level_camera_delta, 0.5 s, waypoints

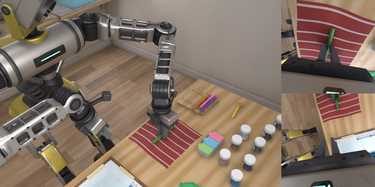R -170 604 556, 28 93 25, 67 0 -74, 18. L 21 712 636, 0 100 0, 67 0 -74, 15. Base. Camera 727, -6 63 78, 100 9 0

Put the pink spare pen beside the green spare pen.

R500500500 L527464524500499500500 B500500500
